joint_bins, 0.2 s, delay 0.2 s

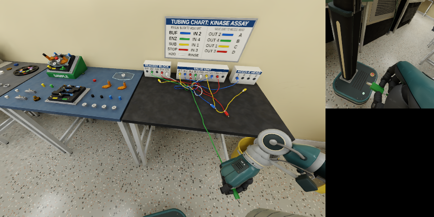R joints 100 114 -118 138 -70 81 117, 159 -273 34, -31 -6 -95, 0 100 -7, 1, tips 20 35 107, 19 57 107, 6 45 62, -11 43 55, -22 42 50. Torso joints 661. Base. Head -12 46. Camera 129 -21 534, 68 -14 -72, -20 -98 0

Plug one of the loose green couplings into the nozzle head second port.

128 128 128 128 128 128 128 0 128 128 128 128 128 128 128 128 128 128 128 128 128 128 128 128 128 128 128 128 128
